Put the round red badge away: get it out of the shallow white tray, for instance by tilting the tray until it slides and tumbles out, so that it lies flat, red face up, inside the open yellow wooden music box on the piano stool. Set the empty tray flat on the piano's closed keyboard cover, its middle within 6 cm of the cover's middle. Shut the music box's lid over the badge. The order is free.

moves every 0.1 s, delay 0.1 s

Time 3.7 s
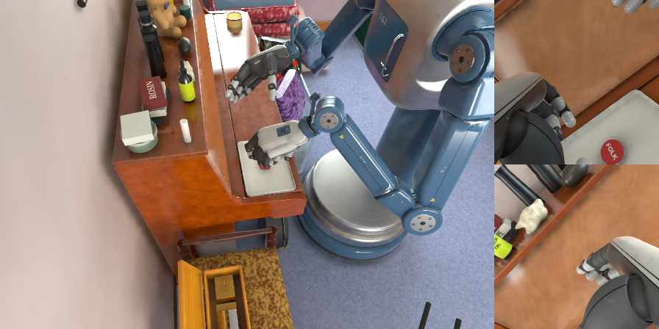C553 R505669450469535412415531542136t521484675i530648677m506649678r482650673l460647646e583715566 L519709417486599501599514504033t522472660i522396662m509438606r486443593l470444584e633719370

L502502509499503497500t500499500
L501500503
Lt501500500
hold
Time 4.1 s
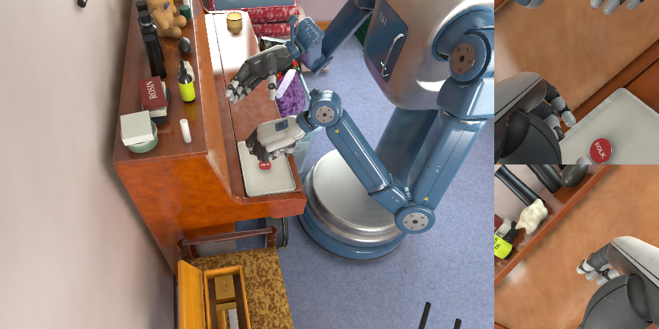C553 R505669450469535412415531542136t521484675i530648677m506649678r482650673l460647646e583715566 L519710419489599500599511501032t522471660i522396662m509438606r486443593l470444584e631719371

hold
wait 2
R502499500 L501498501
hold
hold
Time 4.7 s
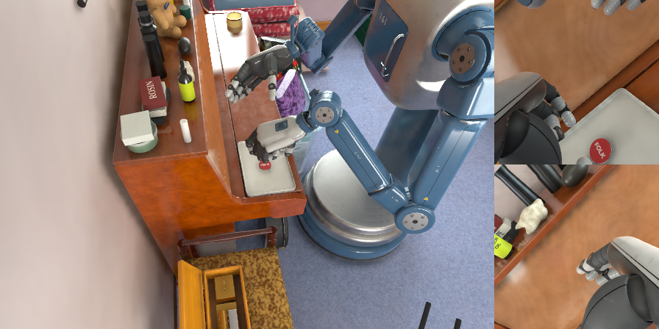C553 R505669449469535412415531542136t521484675i530648677m506649678r482650673l460647646e583715566 L519709419489599500599511501033t522471661i522396662m509438606r486443593l470444584e630719371

L501500500
L500505501500500498500
L499511503500500496500
L498520505500500494500
L497526505500500493500
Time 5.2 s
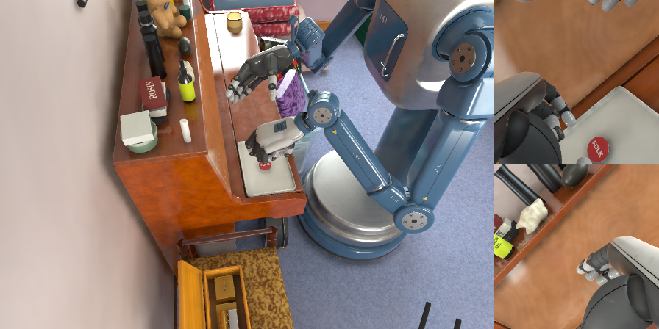C553 R505669449469535412415531542136t521484675i530648677m506649678r482650673l460647646e583715566 L519713420493600501600507501033t522471661i522396662m509438606r486443593l470444584e630720372

L498526504500500494500
L499521502
L501515501
L502512500t500499497i500502497
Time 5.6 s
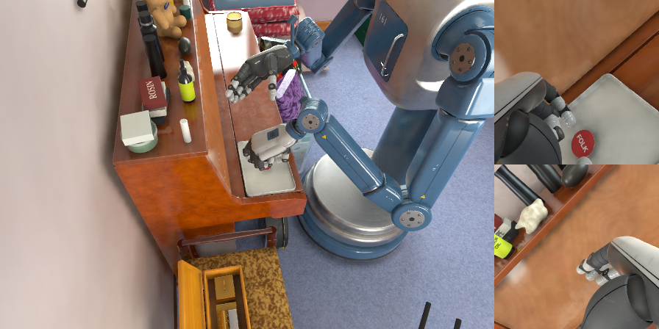C553 R505669449469535412415531542136t521484675i530648677m506649678r482650673l460647646e583715566 L518724421501600500600499501033t522471661i522396662m509438606r486443594l470444584e631720373

L501510500t500498498i500501500
L500509500500500500500t500497499i500503499m500500498r500500499l500500499
L500507500t501498496i501502496m501500500r500500501l501500500
L502507500t500499501i500501500r500499500
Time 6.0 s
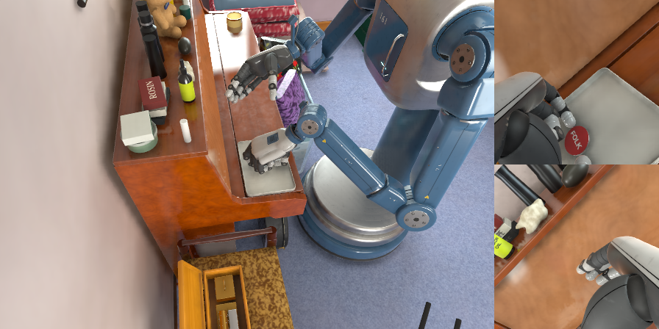C553 R505669449469535412415531542136t521484675i530648677m506649678r482650673l460647646e583715566 L518727421500600501600500501029t522469658i523399659m509438605r486443593l470444584e633720373

L502506500t500497500i500503499m500500497r500499497l500500498
Lt501493498i501507498m499501495r500500496l500500496
Lt501493496r500500496l501500496
Lt502494497i501505498m500500495r500500496l501499496
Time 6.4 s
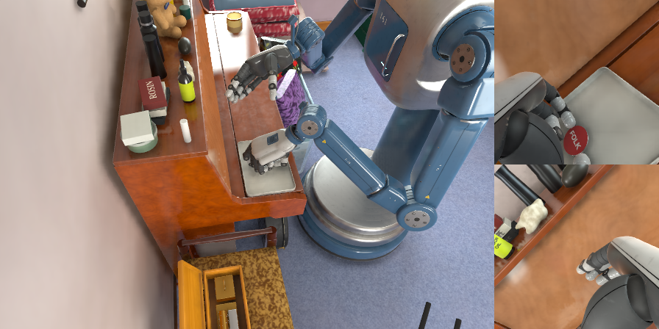C553 R505669450469535412415531542136t521484675i530648677m506649678r482650673l460647646e583715566 L518728421500600501600500501021t523464654i524405655m509439601r486443590l470444581e634720373

L501499500i500504500m501500495r500500496l501499496
L502496500i500503500r499499496
L501492500m500500496r499499496l500499497
L501488500t500497500m500499497
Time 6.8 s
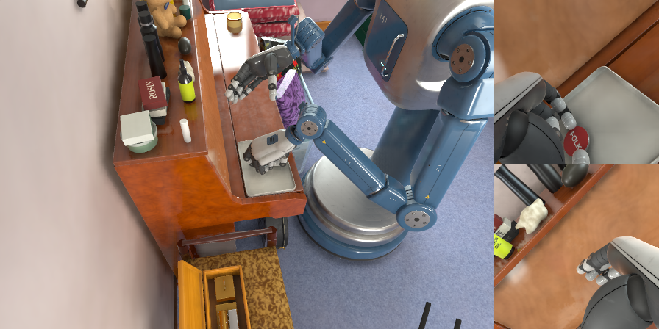C553 R505669449469535412415531542136t521484675i530648677m506649678r482650673l460647646e583715566 L519728421500600501600500501020t524463654i524405656m509439596r486442585l470443577e633720373

L501484501t500496499i501504499m500498498r500498498
L501480501t500495499i501505499m500499499
L500476500i501506499m500499499r500498498l500499499
L500475500t500494498i501507498m500499498l500499498
